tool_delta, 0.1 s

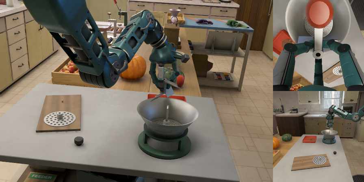R 115 392 964, 8 100 1, -95 8 -29, 15, tips 0 -16 152, 13 8 152, -14 8 151. Base. Camera 1430, 2 40 92, 100 -5 0

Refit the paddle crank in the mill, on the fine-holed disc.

R515482526497506491501t500526484i469481475m528484480 B500500500
